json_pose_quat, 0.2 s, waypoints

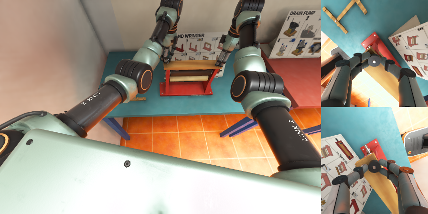R 692 -205 259, 0 0 -100, -97 23 0, 24, tips 0 -23 146, 12 18 147, -12 18 147. L 666 75 259, 0 0 -100, 87 -48 0, 23, tips 0 22 146, 12 -18 147, -12 -19 147. Base. Camera 120 12 692, 48 9 -87, 19 -98 0
{"right": {"position": [0.692, -0.205, 0.259], "rotation": [0.001, 0.622, -0.783, -0.001], "gripper": 0.024, "thumb": [0.000, -0.023, 0.146], "index": [0.012, 0.018, 0.147], "middle": [-0.012, 0.018, 0.147]}, "left": {"position": [0.666, 0.075, 0.259], "rotation": [0.001, -0.862, -0.507, 0.001], "gripper": 0.023, "thumb": [0.000, 0.022, 0.146], "index": [0.012, -0.018, 0.147], "middle": [-0.012, -0.019, 0.147]}, "base": [0.000, 0.000, 0.000]}

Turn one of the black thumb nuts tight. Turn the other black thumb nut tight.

{"right": {"position": [0.693, -0.206, 0.259], "rotation": [0.001, 0.546, -0.838, -0.001], "gripper": 0.006, "thumb": [0.000, -0.011, 0.142], "index": [0.012, 0.013, 0.145], "middle": [-0.012, 0.012, 0.144]}, "left": {"position": [0.668, 0.075, 0.259], "rotation": [0.001, -0.905, -0.426, -0.002], "gripper": 0.005, "thumb": [0.000, 0.007, 0.141], "index": [0.012, -0.011, 0.144], "middle": [-0.012, -0.009, 0.144]}}
